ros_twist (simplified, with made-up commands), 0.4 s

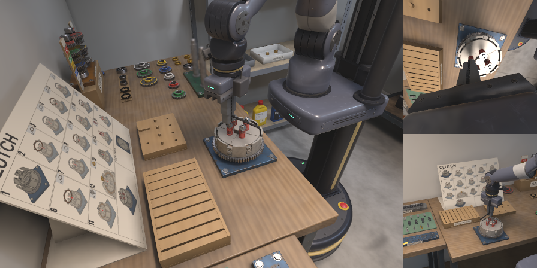R 445 184 1003, 1 1 -100, -88 -48 -1, 4. Base. Camera 635 631 1344, -20 -75 -63, -95 31 -8

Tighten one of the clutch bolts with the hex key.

twist: {linear: {x: -0.003, y: -0.002, z: 0.000}, angular: {x: 0.00, y: 0.02, z: -1.20}}
gripper: {position: 0.000}
cmd_vel: {linear: {x: 0.000, y: 0.000}, angular: {z: 0.000}}
